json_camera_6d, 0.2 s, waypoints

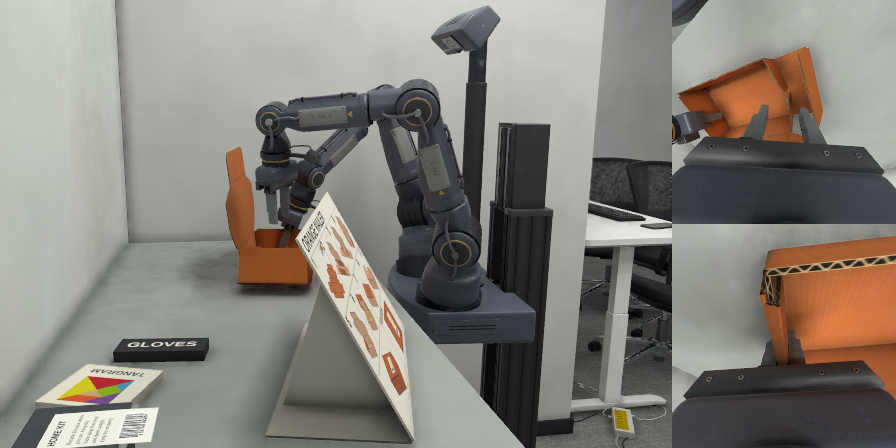R -152 71 1708, -35 92 18, -1 19 -98, 10. L -131 -20 1410, 2 94 34, -43 32 -85, 44. Base. Camera 422, 1 -98 -19
{"right": {"position": [-0.152, 0.071, 1.708], "rotation": [0.937, 0.345, 0.055, -0.011, 0.185, -0.983], "gripper": 0.010}, "left": {"position": [-0.131, -0.020, 1.410], "rotation": [0.904, 0.125, -0.408, -0.426, 0.318, -0.847], "gripper": 0.044}, "base": [0.000, 0.000, 0.000]}

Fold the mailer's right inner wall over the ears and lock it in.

{"right": {"position": [-0.152, 0.071, 1.708], "rotation": [0.937, 0.345, 0.055, -0.010, 0.185, -0.983], "gripper": 0.009}, "left": {"position": [-0.131, -0.017, 1.384], "rotation": [0.987, 0.051, -0.151, -0.159, 0.378, -0.912], "gripper": 0.044}, "base": [0.000, 0.000, 0.000]}
